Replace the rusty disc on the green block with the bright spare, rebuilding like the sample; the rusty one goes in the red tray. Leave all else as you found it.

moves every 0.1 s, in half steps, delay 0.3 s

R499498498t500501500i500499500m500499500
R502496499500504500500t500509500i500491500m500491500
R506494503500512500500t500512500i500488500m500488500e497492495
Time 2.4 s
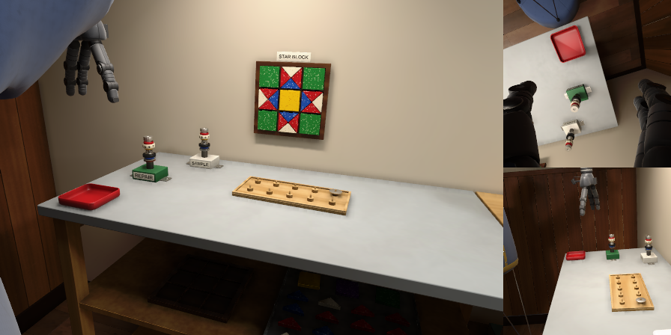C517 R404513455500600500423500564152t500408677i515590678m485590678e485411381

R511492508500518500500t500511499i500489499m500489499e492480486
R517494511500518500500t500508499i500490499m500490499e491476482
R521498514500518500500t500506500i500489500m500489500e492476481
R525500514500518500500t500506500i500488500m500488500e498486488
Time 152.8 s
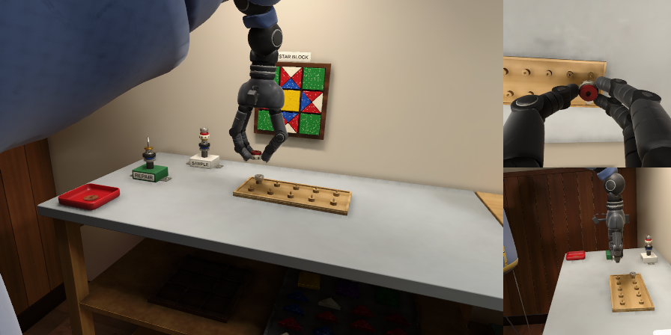C517 R502544448497600501406497535022t500477677i515521678m485521679e549429350

R398464534e442488552
R399468536e439490551
R395474536e435494553
R395480536e434498551
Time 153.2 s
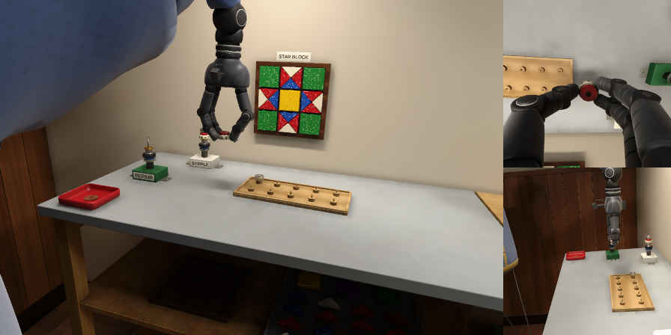C517 R482535455497600501406497535022t500477677i515521678m485521679e537424359

R395484536
R396490535
R396498535
R398504534e430512551
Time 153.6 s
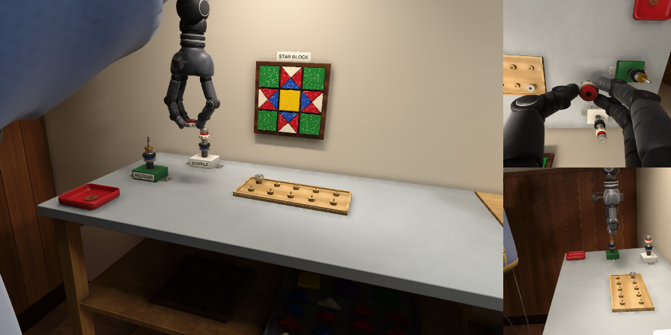C517 R459530463497600501406497535022t500477677i515521678m485521679e522421370

R413514529e440514544
R430522522e454520536
R457530514t500508498i500495499m500493498
R479530507
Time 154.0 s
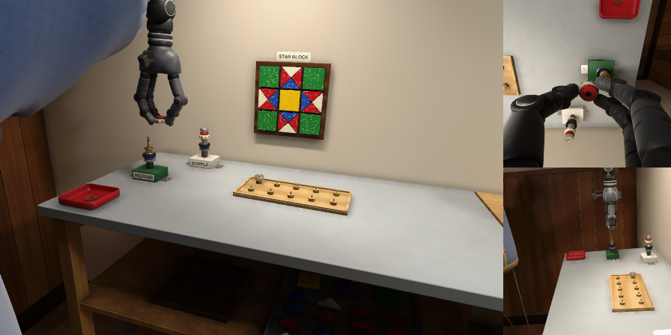C517 R438530470497600500406497535022t500477677i515521678m485521679e506423381

R493524499i500494498
R496516497
R499506498
hold
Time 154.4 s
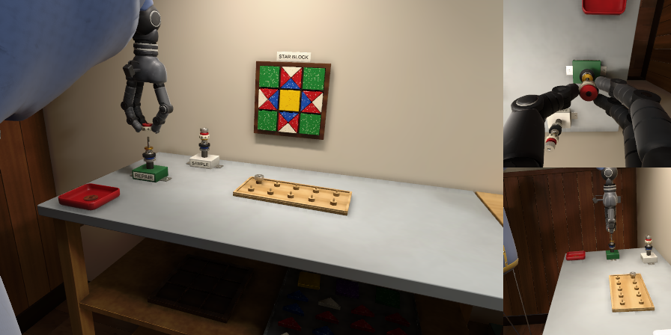C517 R430537473497600500406497535022t500477677i515521678m485521679e499426387

Rt500506498i500496499m500494498
hold
hold
hold
